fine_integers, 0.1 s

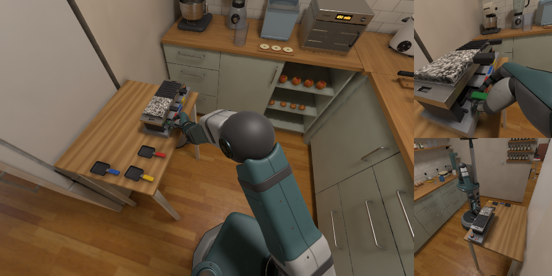R 344 644 53, -23 75 -63, 96 30 0, 16, tips 15 25 124, 15 69 126, 6 43 72. Base. Head 33 56. Camera 0 212 698, 47 30 -83, 54 -84 0
34388,64407,5317,-13875,-18807,-6648,1610,1530,2491,12412,1514,6919,12573,640,4284,7162,0,0,0,5750,9788

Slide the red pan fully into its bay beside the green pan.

34384,64248,5354,-13891,-18807,-6657,1614,1520,2514,12411,1506,6881,12569,630,4375,7429,-13,0,3,5744,9789
